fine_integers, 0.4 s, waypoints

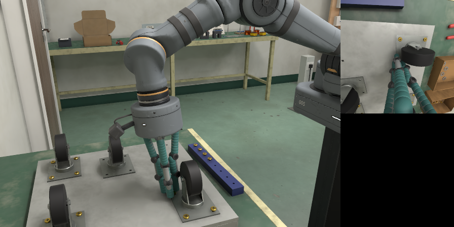R 603 116 827, -10 11 -99, -71 69 15, 14. Base. Camera 754 651 1215, -26 -90 -36, -96 29 -2
60344,11631,82673,11965,-28386,-2200,1431,0,0,0

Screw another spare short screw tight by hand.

60361,11612,82674,11879,-28386,-2116,2931,-3,-12,-5
